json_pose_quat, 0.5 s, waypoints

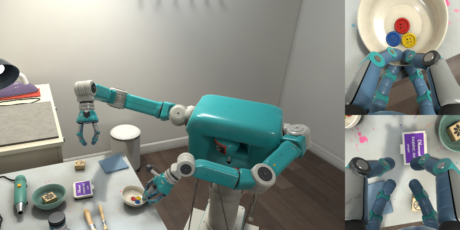R 493 -512 192, 41 29 -87, -10 -93 -35, 30, tips 0 -22 123, 22 0 123, 0 22 123, -22 0 123. L 517 -248 22, 25 -62 -74, -47 -75 47, 5, tips 0 8 123, 9 0 124, 0 -10 124, -11 0 124. Camera 1350 125 807, -86 -29 -42, -35 94 5
{"right": {"position": [0.493, -0.512, 0.192], "rotation": [0.167, -0.962, 0.084, -0.197], "gripper": 0.030, "thumb": [0.000, -0.022, 0.123], "index": [0.022, 0.000, 0.123], "middle": [0.000, 0.022, 0.123], "ring": [-0.022, 0.000, 0.123]}, "left": {"position": [0.517, -0.248, 0.022], "rotation": [0.297, 0.914, -0.191, 0.199], "gripper": 0.005, "thumb": [0.000, 0.008, 0.123], "index": [0.009, 0.000, 0.124], "middle": [0.000, -0.010, 0.124], "ring": [-0.011, 0.000, 0.124]}}

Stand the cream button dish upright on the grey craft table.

{"right": {"gripper": 0.031}, "left": {"position": [0.517, -0.248, 0.023], "gripper": 0.025, "thumb": [0.000, 0.022, 0.123], "index": [0.022, 0.000, 0.123], "middle": [0.000, -0.021, 0.123], "ring": [-0.021, 0.000, 0.123]}}
